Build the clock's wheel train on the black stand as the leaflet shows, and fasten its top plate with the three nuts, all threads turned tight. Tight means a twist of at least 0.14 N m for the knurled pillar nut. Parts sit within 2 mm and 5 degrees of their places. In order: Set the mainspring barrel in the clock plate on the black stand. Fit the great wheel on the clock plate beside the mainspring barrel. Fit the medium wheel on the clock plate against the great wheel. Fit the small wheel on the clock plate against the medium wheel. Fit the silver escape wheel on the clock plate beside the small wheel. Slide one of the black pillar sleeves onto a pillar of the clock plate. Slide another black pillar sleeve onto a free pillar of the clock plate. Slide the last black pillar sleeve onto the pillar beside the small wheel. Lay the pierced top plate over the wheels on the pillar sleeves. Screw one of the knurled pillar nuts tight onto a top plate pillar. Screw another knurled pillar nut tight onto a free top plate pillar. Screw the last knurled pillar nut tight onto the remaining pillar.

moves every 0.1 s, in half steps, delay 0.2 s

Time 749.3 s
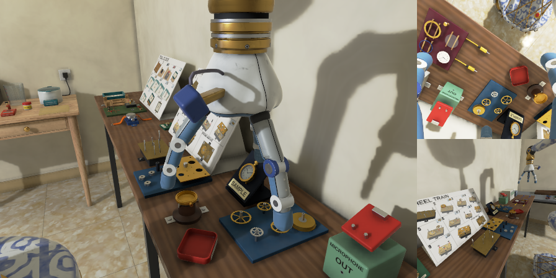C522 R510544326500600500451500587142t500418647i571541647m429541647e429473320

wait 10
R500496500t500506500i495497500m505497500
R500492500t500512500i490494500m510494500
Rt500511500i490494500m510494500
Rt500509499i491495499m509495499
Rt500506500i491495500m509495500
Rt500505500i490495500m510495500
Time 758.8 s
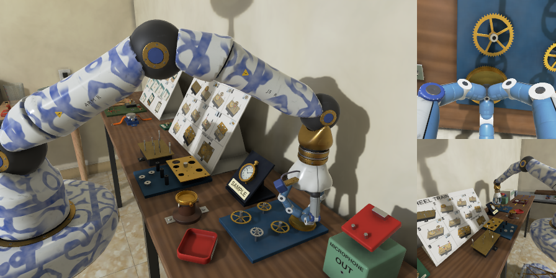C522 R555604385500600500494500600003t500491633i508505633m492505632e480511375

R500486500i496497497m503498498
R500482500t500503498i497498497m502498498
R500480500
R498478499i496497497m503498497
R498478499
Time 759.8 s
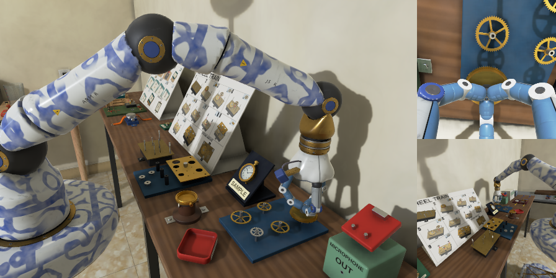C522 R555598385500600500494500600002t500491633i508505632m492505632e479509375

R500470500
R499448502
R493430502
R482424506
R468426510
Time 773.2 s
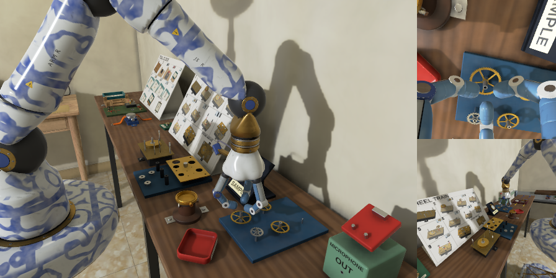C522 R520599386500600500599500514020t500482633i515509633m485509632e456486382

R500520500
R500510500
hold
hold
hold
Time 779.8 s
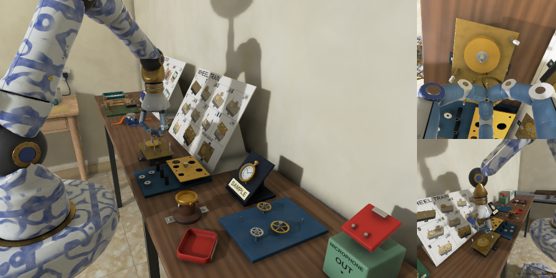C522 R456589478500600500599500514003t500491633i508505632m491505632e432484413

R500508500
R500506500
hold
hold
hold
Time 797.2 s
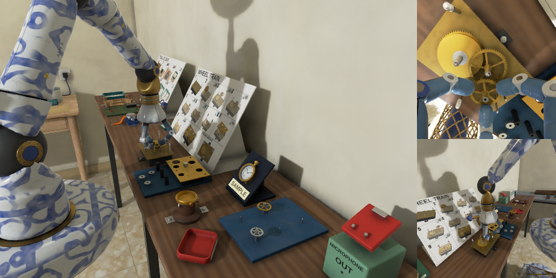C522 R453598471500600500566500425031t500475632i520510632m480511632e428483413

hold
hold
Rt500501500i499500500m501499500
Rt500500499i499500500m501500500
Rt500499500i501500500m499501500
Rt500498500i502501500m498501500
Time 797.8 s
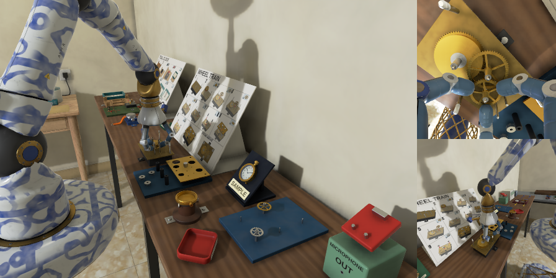C522 R453599471500600500566500425031t500475632i520511632m480511632e428483414

Rt500497500i503502500m497502500
Rt500496500i503502500m497502500
Rt500496500i504502500m497502500
Rt500499500i503502500
Rm498501500
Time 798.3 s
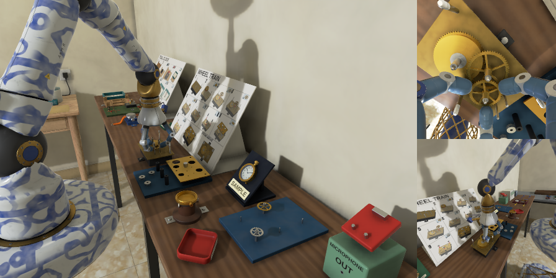C522 R453599471500600500566500425040t500470632i524513632m476513632e428483414

hold
R500496500i500501500
R501486498
R500472497
R498458499
R500456500
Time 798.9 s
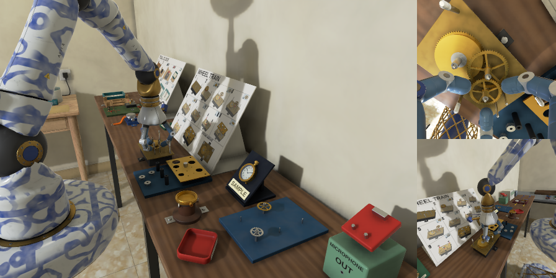C522 R453597471500600500566500425042t500471632i525514632m475514632e428482412

R500466500
R500480500
R500492500
hold
hold
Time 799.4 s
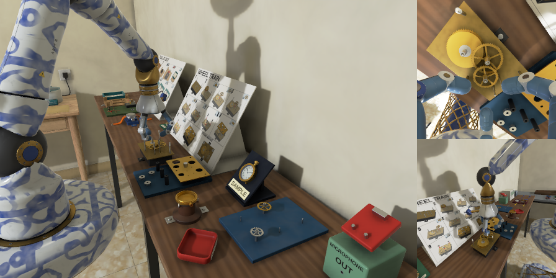C522 R453589471500600500566500425042t500471632i525514632m475514632e426480409

R500486500500498500500t500501500
R503472497500494500500t500503500i497498499m503498499
R510456488500490500500t500501500i499500500m501500500
R519446477500488500500t500502500i497499499m503499499
R534454458500486500500t500499501i501500501m500500501
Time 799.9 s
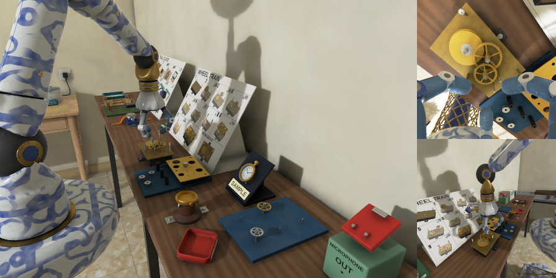C522 R454584470500600500568500427039t500472632i524514632m476514632e425478406

R550472440499484502500
R561486426499482502500
R567496418500482500500
R570500415500484500500
R569500417497484500500
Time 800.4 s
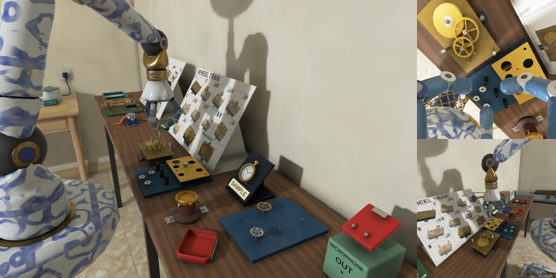C522 R468576453500600501579500439039t500472633i524513633m476513633e425475395

R570500415497482500500
R570500415500482500500
R570500415500484500500
R569500417498484499500
R570500418498482499500
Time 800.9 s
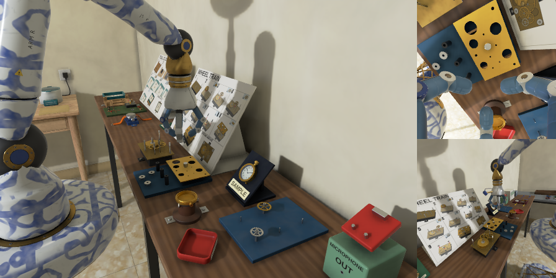C522 R487576430499600501588501453039t500472633i524513633m476513633e429474389

R570498418498482499500
R574500419498482499500
R578500424498482499500
R586500433500482500500
R589500442500484500500
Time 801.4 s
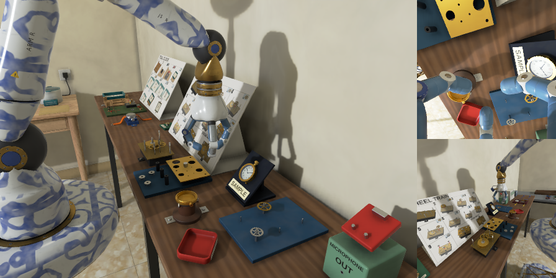C522 R505576410500600500594500467039t500472633i524513633m476513633e438477386

R589506454498484499500
R583516465500484497500
R570536475500488497500
R552556484500492497500
R532570493
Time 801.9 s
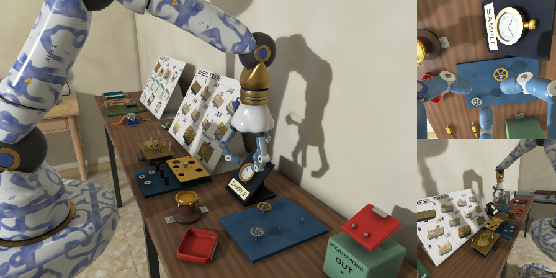C522 R529578397499600500598501482039t500472633i524513633m476513633e456486386

R517574496
R506560499
R499538502
R497518500
hold
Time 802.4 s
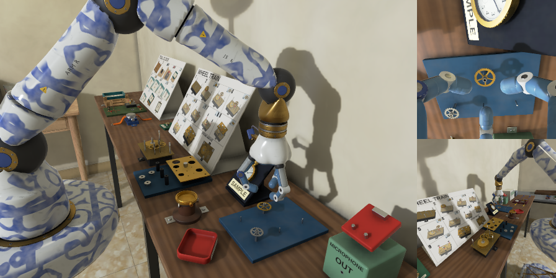C522 R535595395500600500599500484039t500472633i524513633m476513633e465493386

hold
hold
R498508499
R497518497
R497522497
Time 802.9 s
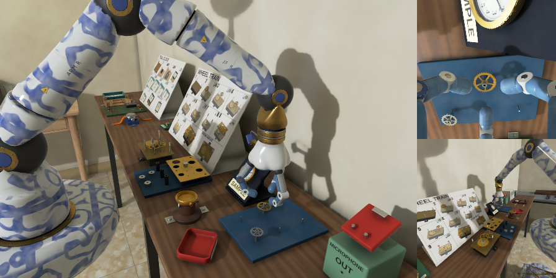C522 R535597394500600500599500484039t500472633i524513633m476513633e465494386

R498524499
R498522499
R500518500
R500510500
hold
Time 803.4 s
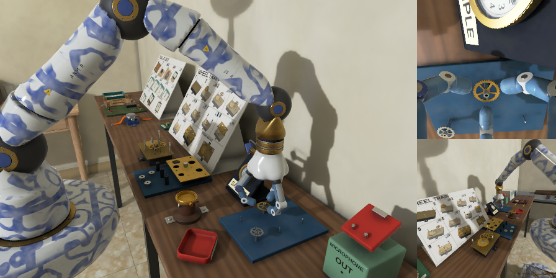C522 R534603394500600500599500484039t500472633i524513633m476513633e467496387

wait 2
Rt500506500i495498500m505497500
hold
Ri495498500
Rt500503500i495497500m505497500
Rt500503500i495497500m505497500
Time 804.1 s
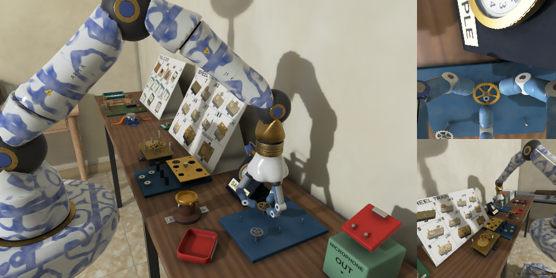C522 R534604394500600500599500484030t500477633i521512633m480511633e467496387

Rt500499499i499499499m502499499
Rt500500498i497498497m503499497
hold
R500498500
R500490500
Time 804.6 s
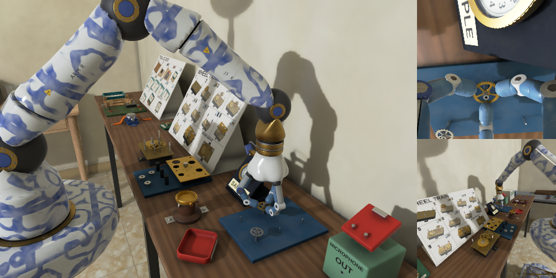C522 R535604394500600500599500484026t500477632i518510632m482510632e467496387

R498484499
R498482499
R500480500
R500480500
R500484500
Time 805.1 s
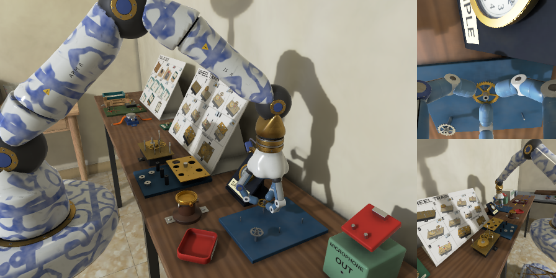C522 R534601394500600500599500484026t500477632i518510632m482510632e465494386

R500492500
hold
hold
R500486500500498500500
R500468500
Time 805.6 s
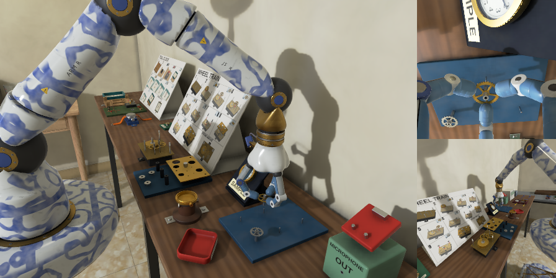C522 R534598394500600500599500484026t500477632i518510632m482510632e465493386

R497444500500496500500
R496426502499494502500
R486418504499492502500
R474422510500492500500
R456438516500492500500
